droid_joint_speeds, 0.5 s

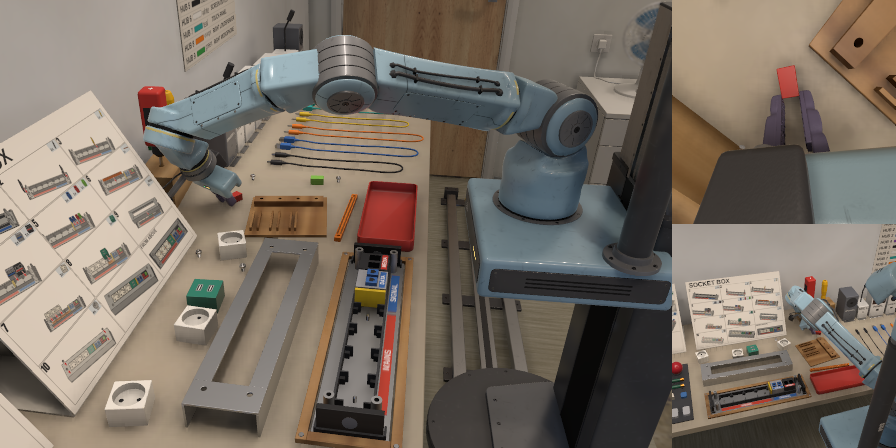R joints -26 71 -40 57 -14 93 94, 674 38 866, -28 -42 -86, -84 55 0, 16. Torso joints 535. Base. Camera 332 1052 1405, 10 -86 -50, -99 -12 1

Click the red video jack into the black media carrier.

[-0.01, -0.07, 0.00, 0.07, 0.02, -0.03, -0.01, 1.00, 0.000, 0.000, 0.000, 0.000]
